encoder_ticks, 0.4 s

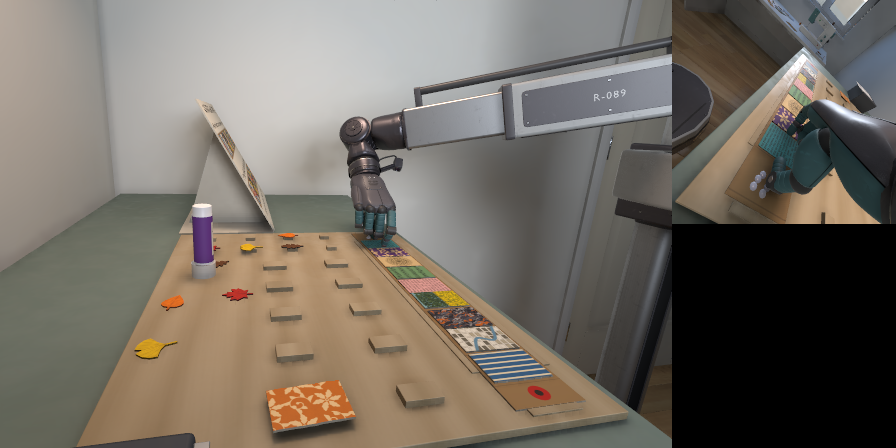R joints 40 77 156 33 -99 -123, 527 -276 871, 0 4 -100, 13 99 4, 17, tips 16 22 105, 17 75 105, 7 33 77, -9 29 70, -17 31 61. Torso joints 706. Base. Camera 880 365 1100, -37 -89 -26, -93 36 5
2498,2928,156,2419,918,648,17,16,22,105,17,75,105,7,33,77,-9,29,70,-17,31,61,706,0,0,2048

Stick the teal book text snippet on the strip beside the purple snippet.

2498,2928,156,2419,918,648,28,15,15,107,16,81,107,7,36,85,-9,30,73,-17,31,63,706,0,0,2048
